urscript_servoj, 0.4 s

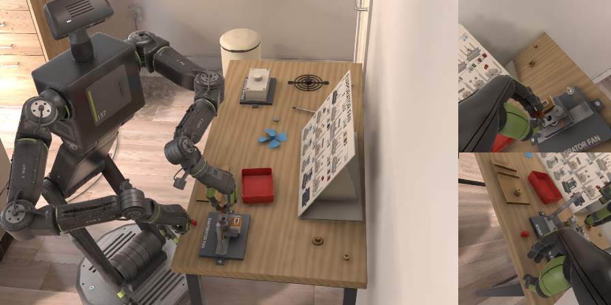R joints 56 52 -63 104 85 -60 -26, 461 -159 903, 0 0 -100, 36 93 0, 27, tips 15 26 124, 24 68 125, 7 68 126, -10 40 66, -22 40 59. L joints 86 -4 -87 67 48 -96 97, 570 -60 985, 0 0 -100, -88 -47 0, 7, tips 15 -33 124, 24 -57 125, 6 -53 126, -10 -43 56, -22 -42 51. Torso joints 440. Base. Camera 1350 -926 2193, -49 58 -65, 80 60 -7
servoj([0.9698, 0.9066, -1.0932, 1.8123, 1.4884, -1.0443, -0.4568]) # right
rq_move(184) # right
set_thumb([0.015, 0.026, 0.124]) # right
set_index([0.024, 0.068, 0.125]) # right
set_middle([0.007, 0.068, 0.126]) # right
set_ring([-0.010, 0.040, 0.066]) # right
set_little([-0.022, 0.040, 0.059]) # right
servoj([1.5015, -0.0714, -1.5252, 1.1733, 0.8432, -1.6841, 1.6914]) # left
rq_move(237) # left
set_thumb([0.015, -0.033, 0.124]) # left
set_index([0.024, -0.057, 0.125]) # left
set_middle([0.006, -0.053, 0.126]) # left
set_ring([-0.010, -0.043, 0.056]) # left
set_little([-0.022, -0.042, 0.051]) # left
set_torso([0.440])
set_base([0.000, 0.000, 0.0000])

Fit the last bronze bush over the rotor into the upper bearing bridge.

rq_move(185) # right
set_thumb([0.014, 0.025, 0.123]) # right
set_little([-0.021, 0.040, 0.058]) # right
servoj([1.4933, -0.0702, -1.5293, 1.1753, 0.8372, -1.6797, 1.6961]) # left
rq_move(255) # left
set_thumb([0.015, -0.043, 0.122]) # left
set_index([0.022, -0.051, 0.123]) # left
set_middle([0.006, -0.049, 0.124]) # left
set_little([-0.021, -0.042, 0.051]) # left
set_base([0.000, 0.000, -0.0006])
